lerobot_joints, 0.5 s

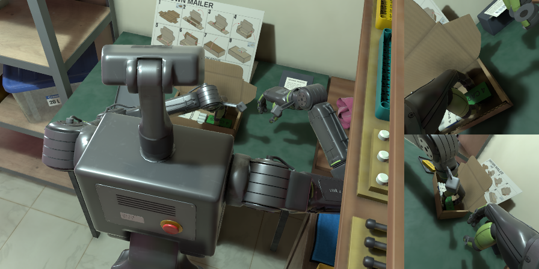R joints 34 51 -28 110 71 -66 -9, 491 -207 968, 10 12 -99, 70 69 16, 28, tips 15 25 124, 23 68 125, 7 68 126, -10 40 66, -22 39 59. L joints 51 6 -65 86 16 -85 60, 524 -45 866, -1 0 -100, -100 7 1, 36, tips 15 -19 124, 23 -70 125, 6 -70 125, -10 -42 56, -22 -42 50. Torso joints 448. Base. Camera -447 -188 1889, 65 14 -75, 23 -97 2
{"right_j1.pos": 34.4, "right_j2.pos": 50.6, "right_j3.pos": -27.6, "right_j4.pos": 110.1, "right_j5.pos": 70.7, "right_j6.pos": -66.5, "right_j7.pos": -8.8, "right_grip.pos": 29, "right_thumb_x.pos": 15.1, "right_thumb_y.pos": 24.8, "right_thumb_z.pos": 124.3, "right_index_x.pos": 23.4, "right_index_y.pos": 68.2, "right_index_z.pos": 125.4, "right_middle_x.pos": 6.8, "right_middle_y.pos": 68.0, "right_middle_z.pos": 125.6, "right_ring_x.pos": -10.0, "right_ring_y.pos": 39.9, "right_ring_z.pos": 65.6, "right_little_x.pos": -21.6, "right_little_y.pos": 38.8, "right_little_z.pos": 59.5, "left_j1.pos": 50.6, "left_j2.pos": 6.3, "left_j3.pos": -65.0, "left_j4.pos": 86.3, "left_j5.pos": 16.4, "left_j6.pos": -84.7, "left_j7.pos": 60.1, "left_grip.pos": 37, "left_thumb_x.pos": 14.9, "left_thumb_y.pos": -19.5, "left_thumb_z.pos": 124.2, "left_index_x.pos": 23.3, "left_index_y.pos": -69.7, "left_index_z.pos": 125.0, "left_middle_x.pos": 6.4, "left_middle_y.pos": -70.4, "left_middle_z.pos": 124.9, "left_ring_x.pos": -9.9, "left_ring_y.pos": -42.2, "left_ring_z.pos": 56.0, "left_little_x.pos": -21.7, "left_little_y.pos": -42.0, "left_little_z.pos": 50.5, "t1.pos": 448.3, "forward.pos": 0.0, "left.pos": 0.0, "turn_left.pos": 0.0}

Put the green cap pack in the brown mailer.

{"right_j1.pos": 34.4, "right_j2.pos": 50.6, "right_j3.pos": -27.6, "right_j4.pos": 110.1, "right_j5.pos": 70.7, "right_j6.pos": -66.5, "right_j7.pos": -8.8, "right_grip.pos": 29, "right_thumb_x.pos": 15.0, "right_thumb_y.pos": 24.3, "right_thumb_z.pos": 124.5, "right_index_x.pos": 23.4, "right_index_y.pos": 68.2, "right_index_z.pos": 125.4, "right_middle_x.pos": 6.8, "right_middle_y.pos": 68.0, "right_middle_z.pos": 125.7, "right_ring_x.pos": -10.0, "right_ring_y.pos": 39.8, "right_ring_z.pos": 65.6, "right_little_x.pos": -21.4, "right_little_y.pos": 39.1, "right_little_z.pos": 59.3, "left_j1.pos": 50.6, "left_j2.pos": 6.5, "left_j3.pos": -64.9, "left_j4.pos": 86.5, "left_j5.pos": 16.5, "left_j6.pos": -84.7, "left_j7.pos": 60.0, "left_grip.pos": 22, "left_thumb_x.pos": 15.9, "left_thumb_y.pos": -32.1, "left_thumb_z.pos": 121.9, "left_index_x.pos": 22.9, "left_index_y.pos": -63.3, "left_index_z.pos": 123.7, "left_middle_x.pos": 6.2, "left_middle_y.pos": -63.9, "left_middle_z.pos": 123.0, "left_ring_x.pos": -10.0, "left_ring_y.pos": -42.4, "left_ring_z.pos": 55.8, "left_little_x.pos": -21.4, "left_little_y.pos": -42.0, "left_little_z.pos": 50.4, "t1.pos": 448.3, "forward.pos": -0.1, "left.pos": 0.1, "turn_left.pos": 0.0}
